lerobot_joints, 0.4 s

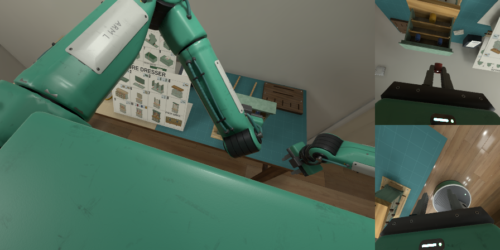R joints 74 60 -119 114 -119 56 -64, 424 -324 145, 1 0 -100, -77 -64 -1, 50. L joints 95 -4 -125 119 31 -98 -43, 492 -55 350, 86 1 -51, -1 100 1, 18. Torso joints 843. Base. Camera 117 17 852, 44 15 -89, 32 -95 0
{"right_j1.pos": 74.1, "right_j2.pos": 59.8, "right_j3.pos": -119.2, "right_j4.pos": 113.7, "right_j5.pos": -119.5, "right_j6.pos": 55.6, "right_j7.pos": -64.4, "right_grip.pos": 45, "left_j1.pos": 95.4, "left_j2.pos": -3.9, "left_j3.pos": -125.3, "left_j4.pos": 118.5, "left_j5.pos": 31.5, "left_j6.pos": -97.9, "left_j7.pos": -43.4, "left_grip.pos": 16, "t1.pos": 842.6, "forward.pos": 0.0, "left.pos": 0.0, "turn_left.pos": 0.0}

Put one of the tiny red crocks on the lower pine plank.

{"right_j1.pos": 74.1, "right_j2.pos": 59.8, "right_j3.pos": -119.2, "right_j4.pos": 113.7, "right_j5.pos": -119.5, "right_j6.pos": 55.6, "right_j7.pos": -64.5, "right_grip.pos": 45, "left_j1.pos": 90.1, "left_j2.pos": -5.8, "left_j3.pos": -129.7, "left_j4.pos": 114.8, "left_j5.pos": 27.3, "left_j6.pos": -97.6, "left_j7.pos": -41.0, "left_grip.pos": 0, "t1.pos": 842.5, "forward.pos": 0.1, "left.pos": -0.2, "turn_left.pos": 0.0}
